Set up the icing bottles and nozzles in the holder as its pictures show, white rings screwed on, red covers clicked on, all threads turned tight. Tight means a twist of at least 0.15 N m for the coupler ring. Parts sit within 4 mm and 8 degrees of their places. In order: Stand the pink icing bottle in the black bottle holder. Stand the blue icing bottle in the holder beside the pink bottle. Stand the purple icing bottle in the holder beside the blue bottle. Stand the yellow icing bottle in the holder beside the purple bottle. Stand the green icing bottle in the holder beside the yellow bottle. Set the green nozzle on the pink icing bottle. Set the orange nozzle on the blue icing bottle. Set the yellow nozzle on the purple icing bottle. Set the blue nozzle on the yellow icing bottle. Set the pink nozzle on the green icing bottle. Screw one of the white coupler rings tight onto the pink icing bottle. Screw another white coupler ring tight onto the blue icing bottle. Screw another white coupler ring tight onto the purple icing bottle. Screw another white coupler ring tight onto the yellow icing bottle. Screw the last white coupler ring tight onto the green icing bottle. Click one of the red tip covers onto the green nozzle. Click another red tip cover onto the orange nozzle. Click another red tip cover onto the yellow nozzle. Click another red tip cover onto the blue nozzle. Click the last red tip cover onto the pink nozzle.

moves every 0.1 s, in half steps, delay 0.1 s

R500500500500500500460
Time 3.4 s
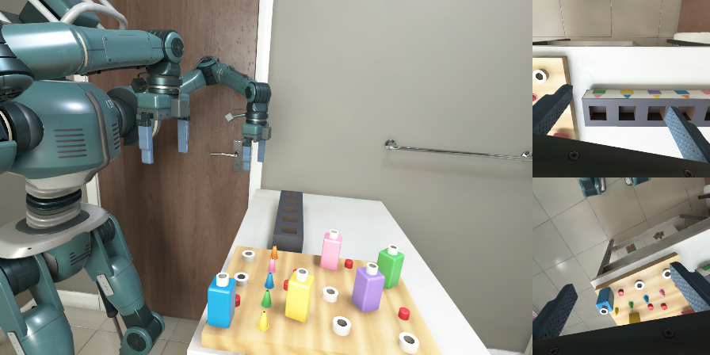C517 R449541410500600501532499595110e418499342 L495561478500600500533500595110e450492536

R500500491500502500460 L495496497
R498500477500504500460 L487488495
R494506450500510500464 L471474487
R490516423500514500500 L454460481
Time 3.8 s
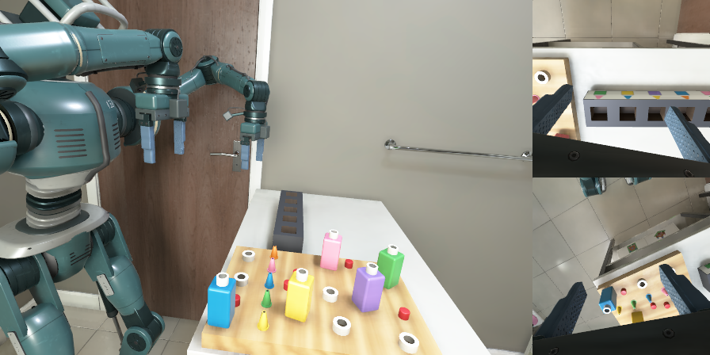C517 R449541407500600501534499594083e417499341 L493559477500600500533500594110e450491536

R487526403500518500500 L441450474
R488530397500518500500 L436444472
R489532395500520500500e432528436 L433442472
R488534397499520502500 L433442472
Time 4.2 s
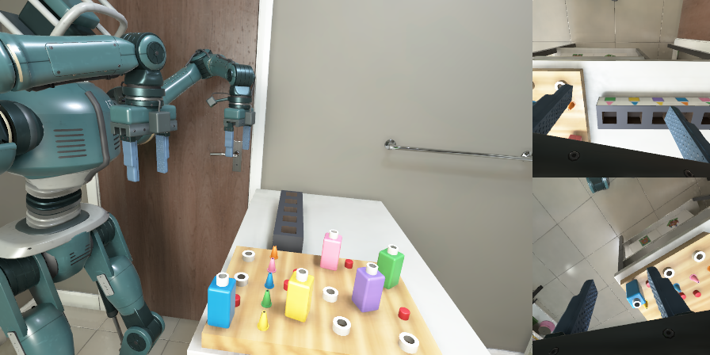C517 R447547384500600501548499588060e403507324 L479547471500600500533500595110e444485537

R488532397497520501500 L433442472
R488534397497518501500 L431442472
R488532397500518500500 L431442472
R488534397500520500500 L434442471e479476489
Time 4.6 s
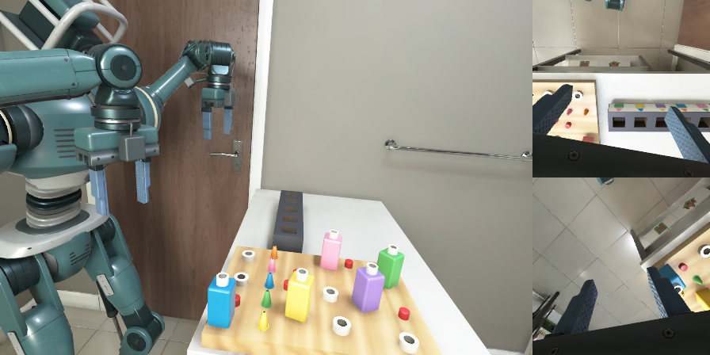C517 R445553365500600501558499581060e392512316 L467536466501600500533500595110e439480536

R487534394500520500500 L431442472e489486490
R488534397497520501500 L433442472499500502500e489484487
R488532397497520501500 L435444473e489482486
R488532397500518500500 L439446473e495484484
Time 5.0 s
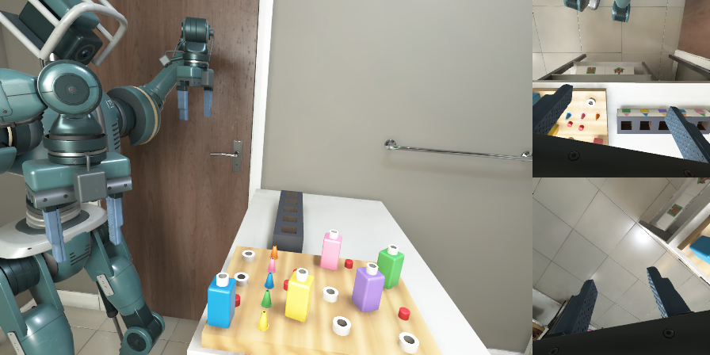C517 R442560343500600501569499572060e378519310 L452524460500600500533500594110e435475533

R488534397500518500500 L450458479e495486484
R489536398498520499500 L467472485
R489538402498520499500 L483486494
R488538406499518502500
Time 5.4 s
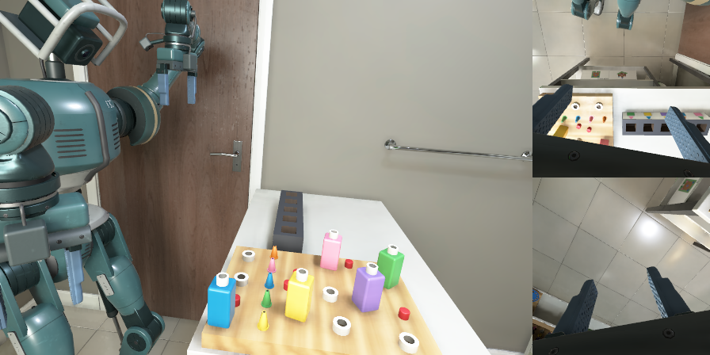C517 R440569319501600501580499560060e366525307 L443516456500600500533500595110e433471530

R492536424499514502500
R495530453498510499500
R498520477498506499500
L500500500
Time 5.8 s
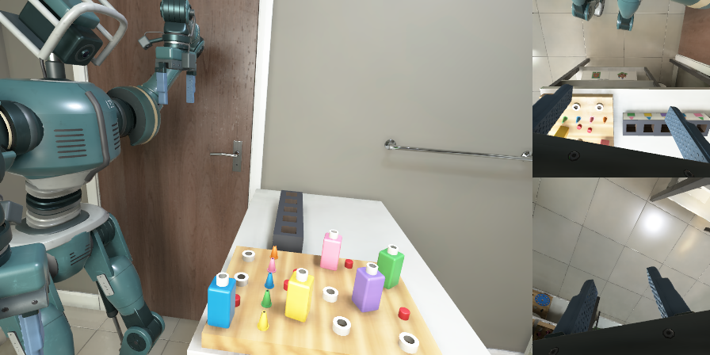C517 R439575307500600501585499553060e363527307 L443516456500600500533500595110e433471530

R500502500
hold
hold
B501501503
B503503511
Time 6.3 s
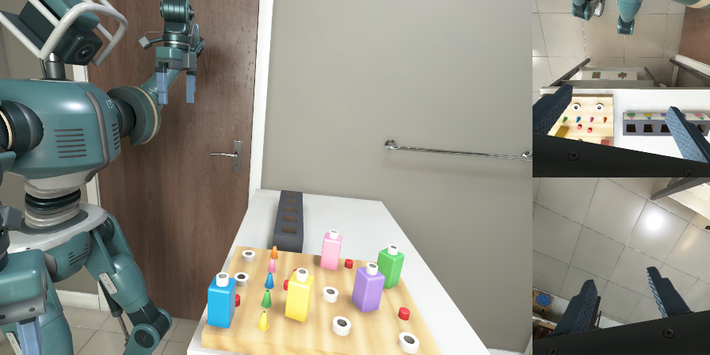C517 R439575307500600501585500553060e364527307 L443516456500600500533500595110e433471530

B507506523
B510510535
B513513546
B516516555
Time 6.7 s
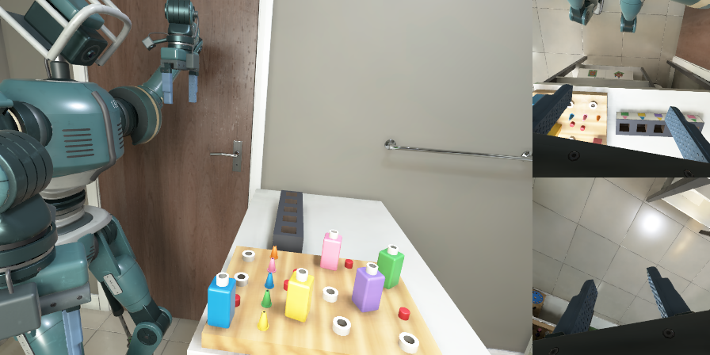C517 R453575315500600501580499560060e381527310 L445516463500600500525500597110e429471538

B519518563
B520520570
B521521575
B522522578
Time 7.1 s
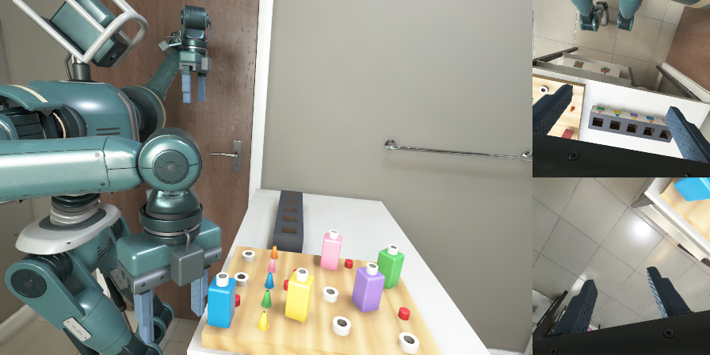C517 R481575334500600501569500572060e408527317 L450516480500600500509500600110e423471549

B523523580
B522524581
B522523579
B521522575
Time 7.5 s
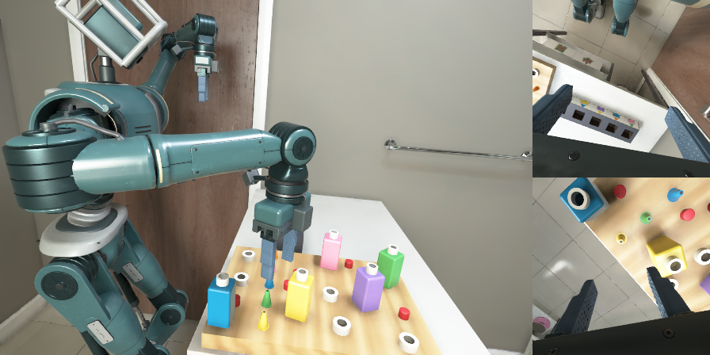C517 R519576376500600501548500588060e458527342 L450516508500600500483500599110e404471569

B520520570
B518518563
B516515555
B513512546
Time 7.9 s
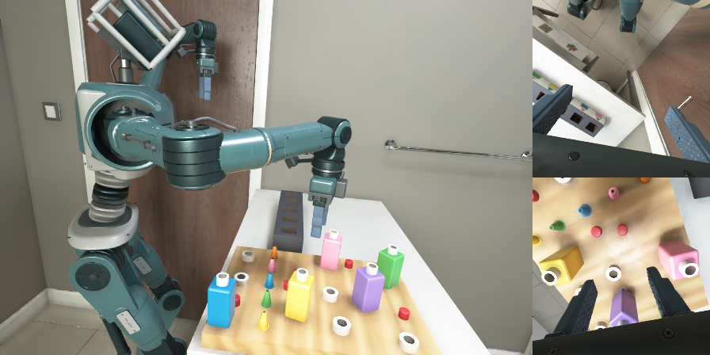C517 R538575409500600500532500595060e480527361 L447516526500600500465500594110e392471577

B510510535
B507507524
B504503512
hold
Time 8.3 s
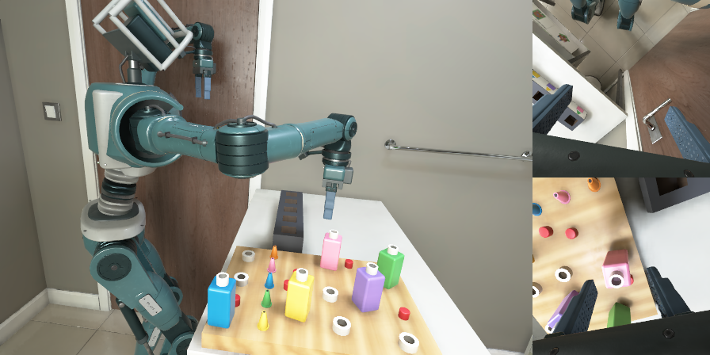C517 R546575431500600500521500598060e494527377 L442516538500600500455501589110e383471582

hold
hold
hold
hold
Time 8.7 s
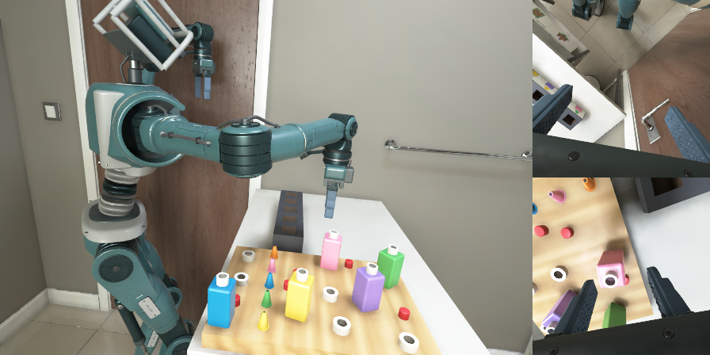C517 R547575431500600500521500598060e494527377 L442516537500600500455500589110e383471582

hold
R501500498
R504500493500502500500
R508504484500506500500
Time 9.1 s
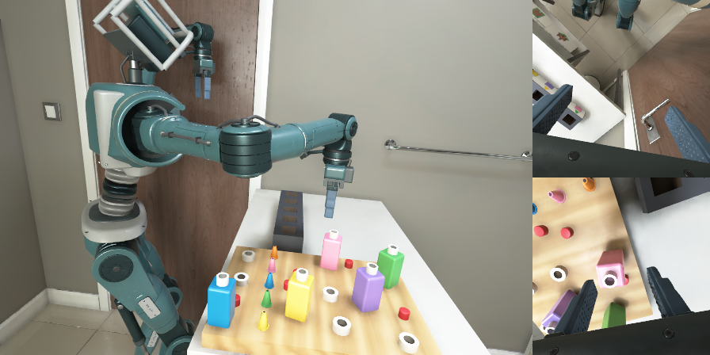C517 R547575431500600501521500598060e494527377 L443516537500600500455500589110e383471582

R515522472500510500500
R519538467501514498500
R515540476501512498500
R506530488500508500500
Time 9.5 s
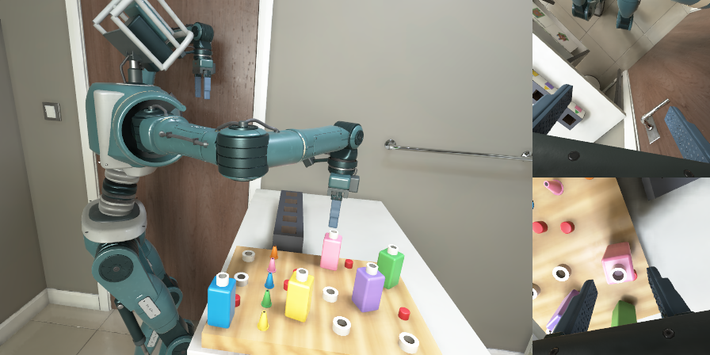C517 R550582425500600501529499596060e493529375 L443516537500600500455500589110e383471582

R502516496
R501506498
hold
hold
R499512502
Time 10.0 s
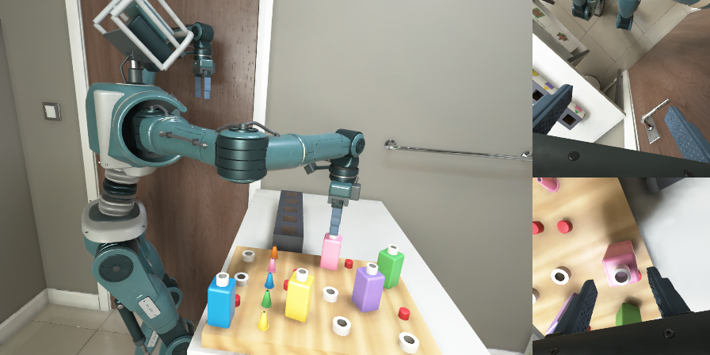C517 R550584424500600501531499595060e493529375 L443516537500600500455500589110e383471582

R499528502
R500548500
R500558500503502499500
R500552500
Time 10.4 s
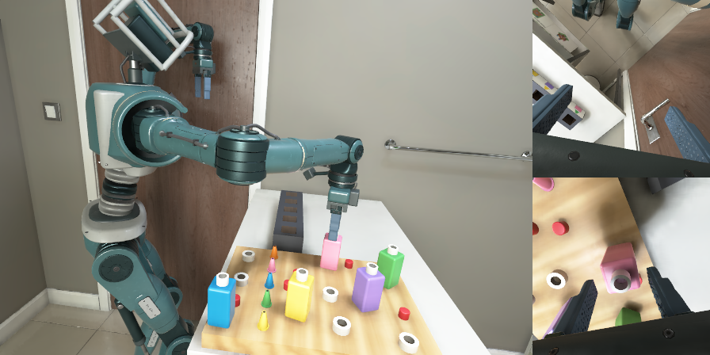C517 R550589425500600501531499595060e493530375 L442516537500600500455500589110e383471582

R498534499
R500516500
R500504500
hold
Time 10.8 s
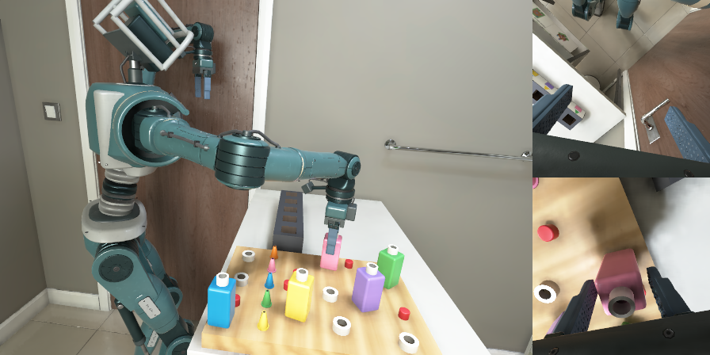C517 R550597424500600502531498595060e493532375 L443516537500600500455500589110e383471582

R500500500500500500478
hold
hold
hold
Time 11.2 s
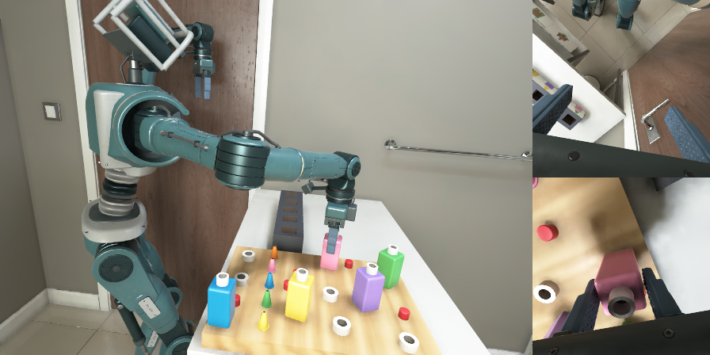C517 R550597424500600502531498595045e493532375 L443516537500600500455500589110e383471582

hold
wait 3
R500486504
R497472514
R494462546500498500500
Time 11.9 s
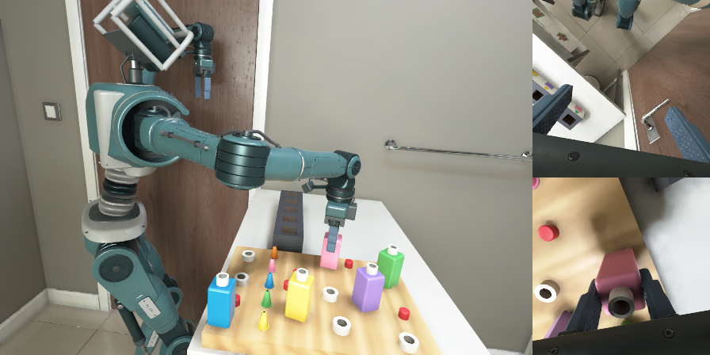C517 R550595426500600502532498595043e493531376 L443516537500600500455500589110e383471582

R489464578500496500500
R486472601500494500500e539486547 Le500500500
R485480607500494500500
R485484609500494500500
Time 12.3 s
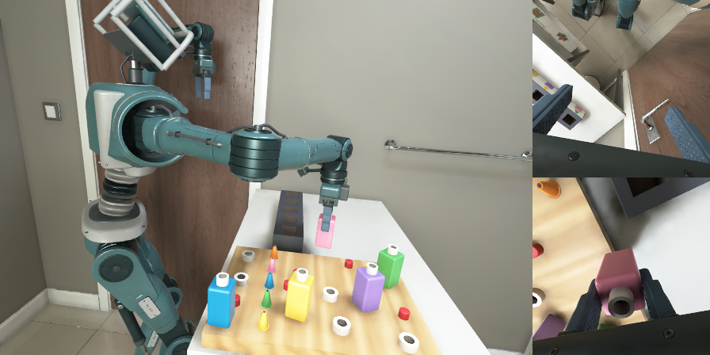C517 R547589445500600502528498596043e501529385 L443516537500600500455500589110e383471582

R485488607500494500500
R485490607500494500500
R483492608500494500500
R483490608503494499500
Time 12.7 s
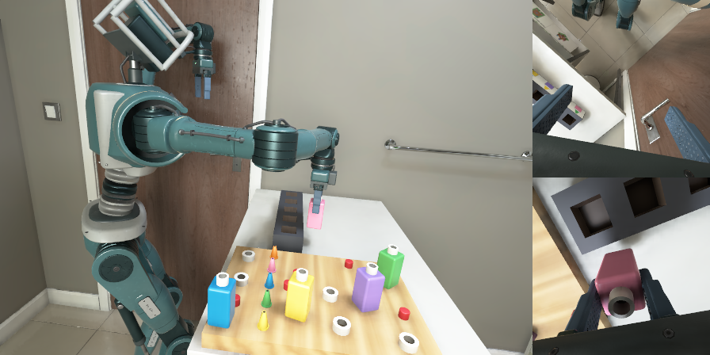C517 R544587467500600501524499597043e509529400 L443516537500600500455500589110e383471582

R485490609503494499500e526490581
R485490609500494500500
R485490609500494500500
R483490608500494500500
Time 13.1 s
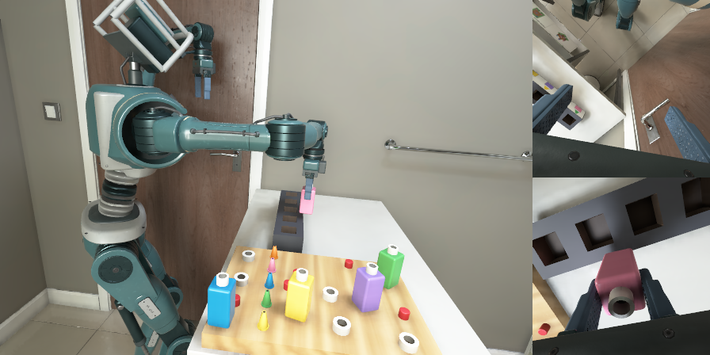C517 R540585490500600501519499598043e514527419 L443516538500600500455500589110e383472582

R484490606500494500500
R484490606500494500500
R485492609500494500500
R483494608501494498500
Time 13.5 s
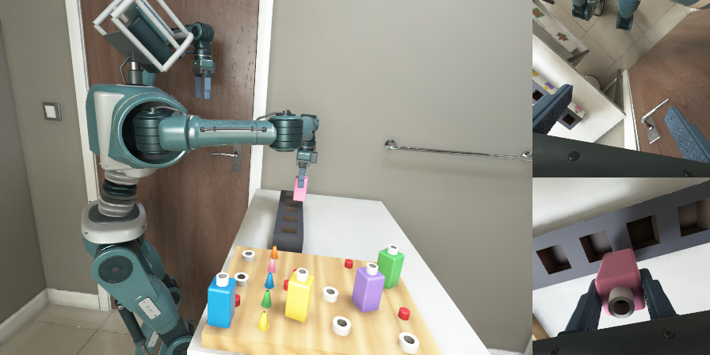C517 R537583513499600501515500599043e514527441 L443516537500600500455500589110e383472582

R484498606503494499500
R486508603503494499500
R486518594500494500500
R490524564
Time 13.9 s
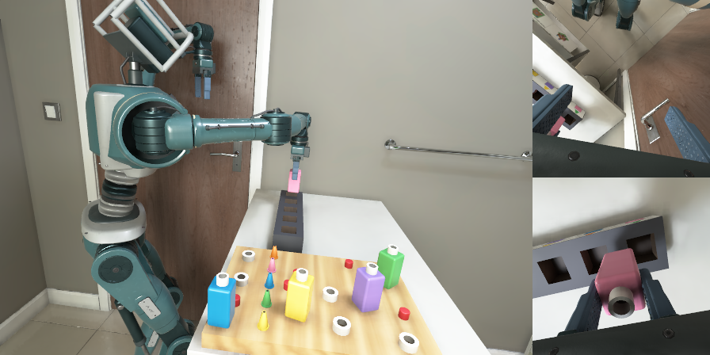C517 R534584532499600501511499599043e510528458 L443516537500600500455500589110e383472582

R496526534
R502518510501498498500
hold
hold
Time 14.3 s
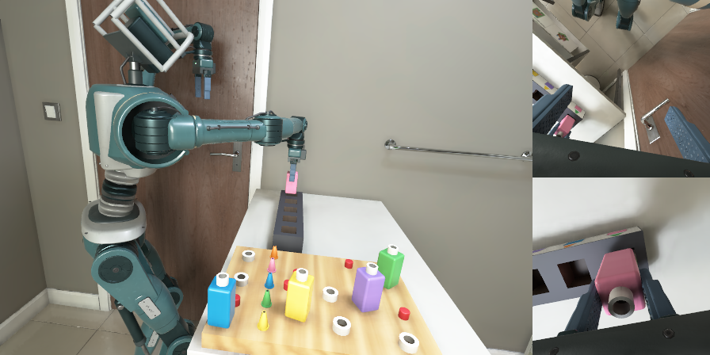C517 R533588539500600501510499600043e504531469 L443516537500600500455500589110e383472582

hold
R503508499
R506520501500502500500
R505536503
R502546501501502498500
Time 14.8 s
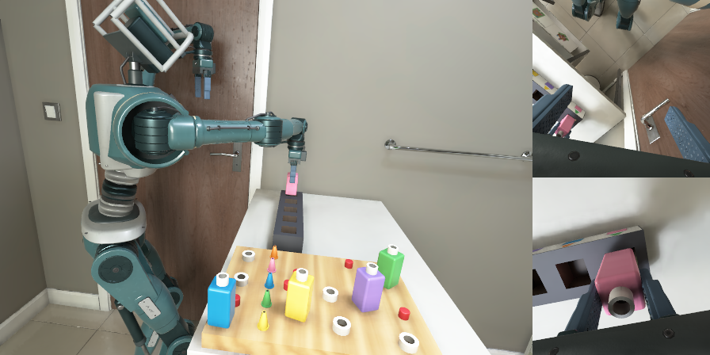C517 R533590539499600501510499599043e504532469 L443516537500600500455500589110e383472582

R500546500
R500534500
R500518500
hold
